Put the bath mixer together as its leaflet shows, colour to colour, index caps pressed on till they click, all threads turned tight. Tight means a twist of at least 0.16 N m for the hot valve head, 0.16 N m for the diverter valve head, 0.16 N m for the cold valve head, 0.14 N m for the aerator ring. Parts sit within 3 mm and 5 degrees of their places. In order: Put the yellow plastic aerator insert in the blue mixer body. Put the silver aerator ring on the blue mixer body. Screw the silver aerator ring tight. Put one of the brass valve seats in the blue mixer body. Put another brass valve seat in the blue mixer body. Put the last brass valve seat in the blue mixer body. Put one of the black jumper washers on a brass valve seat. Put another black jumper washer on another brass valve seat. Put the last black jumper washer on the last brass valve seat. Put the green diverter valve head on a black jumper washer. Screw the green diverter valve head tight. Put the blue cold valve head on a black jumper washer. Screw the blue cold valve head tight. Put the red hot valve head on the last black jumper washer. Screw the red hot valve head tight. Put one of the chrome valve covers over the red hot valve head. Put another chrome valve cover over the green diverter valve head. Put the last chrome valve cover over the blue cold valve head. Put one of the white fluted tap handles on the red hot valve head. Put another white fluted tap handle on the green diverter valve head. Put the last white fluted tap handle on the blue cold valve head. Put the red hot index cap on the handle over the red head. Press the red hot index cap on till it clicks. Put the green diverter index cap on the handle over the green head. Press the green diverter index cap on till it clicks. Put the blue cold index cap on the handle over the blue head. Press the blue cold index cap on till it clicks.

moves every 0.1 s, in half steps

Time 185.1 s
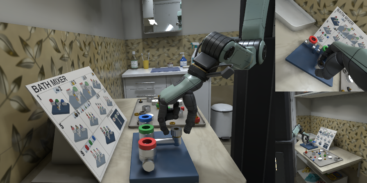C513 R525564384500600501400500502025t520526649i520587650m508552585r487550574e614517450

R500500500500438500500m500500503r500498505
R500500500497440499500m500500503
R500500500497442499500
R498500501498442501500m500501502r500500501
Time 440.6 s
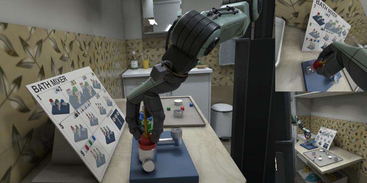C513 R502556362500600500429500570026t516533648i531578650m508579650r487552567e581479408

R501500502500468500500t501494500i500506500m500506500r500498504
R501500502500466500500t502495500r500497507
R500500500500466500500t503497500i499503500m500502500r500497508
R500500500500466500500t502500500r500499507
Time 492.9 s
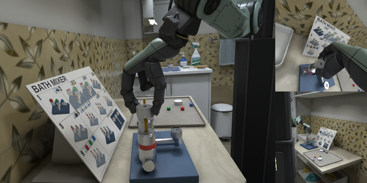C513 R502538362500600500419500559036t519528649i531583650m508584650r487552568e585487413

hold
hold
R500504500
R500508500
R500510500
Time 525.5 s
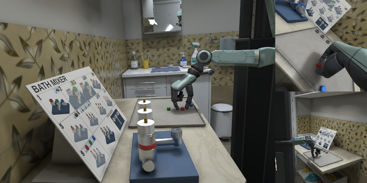C513 R551579481500600500401500487013t520533648i521579650m508552590r487548580e661517461

Rt500509500i501491500
Rt500502500i500498500
Rt501505499i501495499m500500497r500500497
Rt501509497i501492497m500499496r500500496
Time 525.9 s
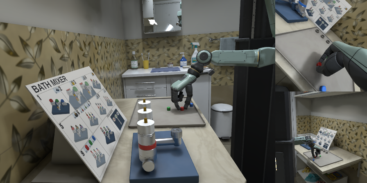C513 R551580481500600500401500487005t520539648i521574650m508552589r487548579e661517461

Ri501491497m500500496
Rt500509498m500500496r500500497
Ri501492498m500500496r500500497
Rm500500496r500500497
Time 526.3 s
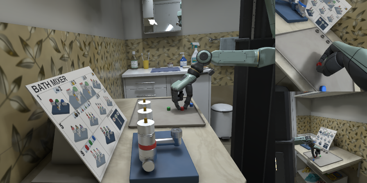C513 R551580481500600500401500487003t519540648i521572649m508552583r487549574e661517461

Rm500500496r500501497
R498492496m500500496r500501497
R496478491
R491464473500498500500t501508498m500501497r500501497
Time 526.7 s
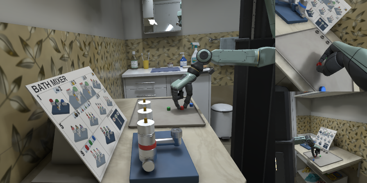C513 R551578481500600500401500487003t519541648i521573650m508552579r487549571e661517461

R479456450
R472454434
R468456425m500501499r500502498
R465458417
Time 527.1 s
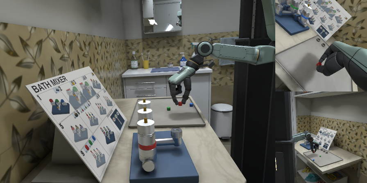C513 R545568467500600501401500486003t519541648i521573650m508554576r487551568e660517469

R463458413
R462458410497498499500
R462460410
R461460408
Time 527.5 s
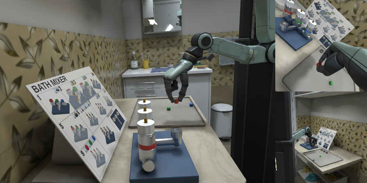C513 R537558447500600501401500486004t519541648i521573650m508554576r487552567e648520474

R461462408
R461462408
R461464408
R461464408
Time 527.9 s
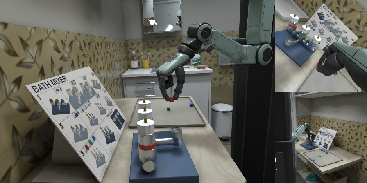C513 R528550426500600501401500486004t519541648i521573650m508554576r487552567e631521469

R461464408498498501500
R461466408
R462466405
R462468405
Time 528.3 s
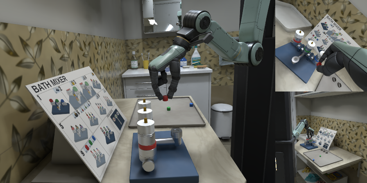C513 R519542405500600500401500485004t519541648i521573650m508554576r487552567e615518458

R460470406
R460470406
R460472406
R460476406
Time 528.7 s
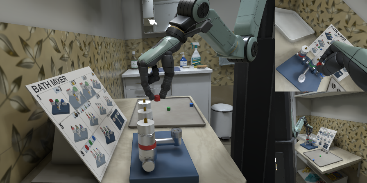C513 R512537387500600500401500485004t519541648i521573650m508554576r487552567e601511443

R463482407498498501500
R467492416
R472506434
R479518455
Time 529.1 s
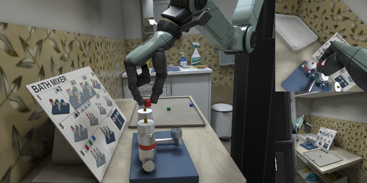C513 R503534365501600500401501484004t519541648i521573650m508554576r487552567e591503431

R491524478
R498520494
R501512502
R501506502
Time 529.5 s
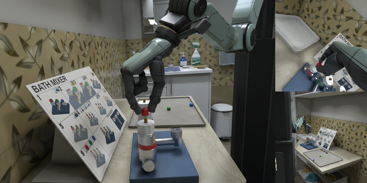C513 R502538362500600500401500484004t519541648i521573650m508554576r487552567e591502430

hold
hold
hold
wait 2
R498504501
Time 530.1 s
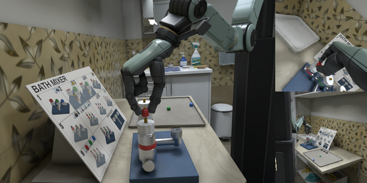C513 R502538362500600500401500484004t519541648i521573650m508554576r487552567e591502430

R498508501
R501512502
R501512502
R500512500
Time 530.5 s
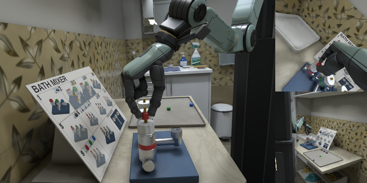C513 R502541363500600500401500484004t519541648i521573650m508554576r487552567e591502430

R500510500
R500508500t502508498
Rt502506498i501494498
R500502500t500502499i500498499
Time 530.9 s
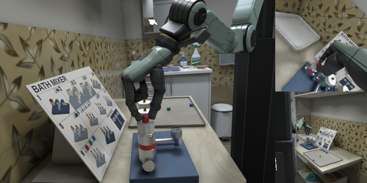C513 R502542363500600500401500484004t520540648i521572650m508554576r487552567e592502430

Rt499500500i500501500
Rt499500500
Rt500499500i500501500
Ri500501500
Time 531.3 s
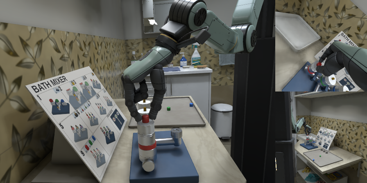C513 R502543363500600500401500484006t519539649i521574650m508554576r487552567e592502430

Rt500497500i499503500
Rt500496500i499504500
Ri500502500m500499502r500499502
Ri500501500m500501504r500497507
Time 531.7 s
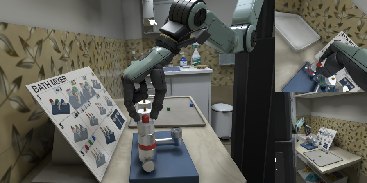C513 R502543363500600500401500484012t519535649i521578650m508554576r487552567e592502430

Rt500499500i500501500m500500506r500497508
R500498500m500496507r500498508
R500494500m500498507r500499506
R500486500m500500506
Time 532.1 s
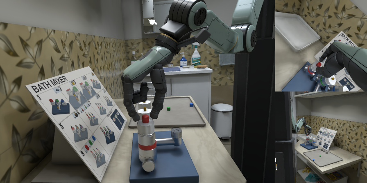C513 R502542363500600500401500484012t519534648i521579650m508551584r487549577e592502430

R500480500t500501500m500501505r500500502
R499482498t500505500i500496500
R499488498
R500494500t500504500i500496500
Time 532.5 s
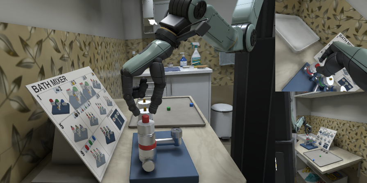C513 R501539363500600500401500484007t519538648i521576650m508552590r487548579e591502430

Rt500504500i500496500
R500500500i500496500
Rt500504500i500496500
Rt500504500i500496500
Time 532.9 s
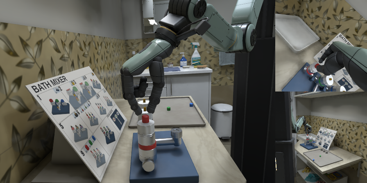C513 R501538363500600500401500484001t519542649i521572650m508552590r487548580e591502430

Rt500504500i501496500
Rt500504500i501495500
Rt500504500i501495500
Rt500504500i500495500
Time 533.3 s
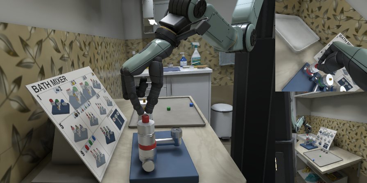C513 R501538362500600500401500484000t520547649i522566650m508552590r487548580e591502430

Rt500501499i500498499
R500502500t501510497i502490497m500500498r500500498
Rt501512496i502488496m500499496r500500496
R500504500t500504499i500496499
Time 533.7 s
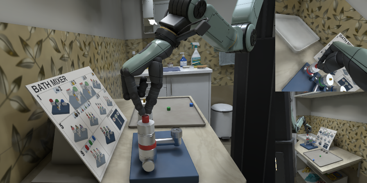C513 R501539362500600500401500484000t520549648i523563650m508552588r487548577e591502430

R500504500i500497499m500500496r500500496
R500506500t501502499m500500496r500500497
R500508500i501497499r500501497
R501510502m500501498r500501499
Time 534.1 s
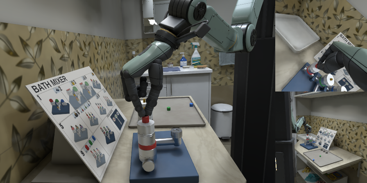C513 R501540362500600500401500484000t519548648i522563650m508551583r487549573e591502430

R503514501t501512496i502489496
R502518499t502521492i503480491m500501498r500501499
R500522500t503525490i504476489m500501497r500501497
R500526500m500500497
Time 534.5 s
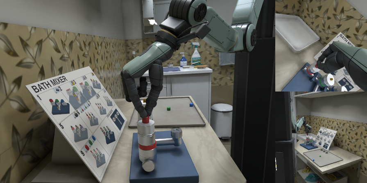C513 R501540363499600499401499484000t519550648i528561650m508553580r487550571e591502430

Rm500500497r500501497
Rm500501497
Rr500501498
hold
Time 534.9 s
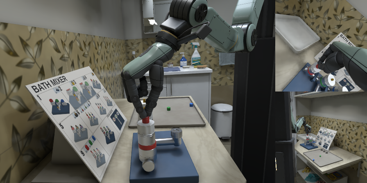C513 R502540362499600499401499484000t516550648i523562650m508554576r487551568e591502430

R501520506
R505504513504500498500
R515488526t506523491
R530480555502500499500t504512495i502485493m500499503r500499503
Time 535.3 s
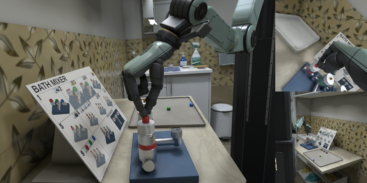C513 R502539364500600500401500484000t516552647i523563650m508554576r487552568e592503431

R545482581t503494500i499503498m500500507r500499506
R547492595t503483501i497519501m500497510r500496509
R543506601t502482502i497517501m499499509r500497508
R539516603t501487501m500500503r500499506
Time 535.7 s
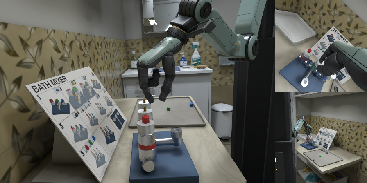C513 R511537381499600499401499484002t519541648i521574650m508552585r487548576e603512445

R535518603m500501503
R536520604
R536522606
R534526605
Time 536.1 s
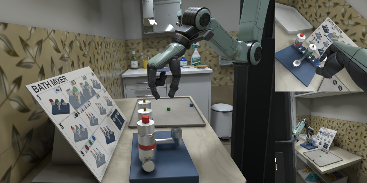C513 R520542407500600499401500483014t520533648i521580650m508552589r487548580e616518459

R530528602
R528528603
R528528603
R528530603
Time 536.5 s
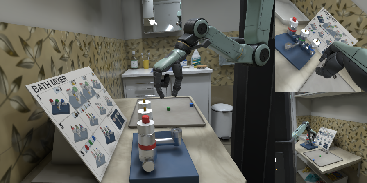C513 R526547427500600499401500483015t520533648i521580650m508552589r487548580e631521469

R526532602
R523532601
R521534602
R519534601
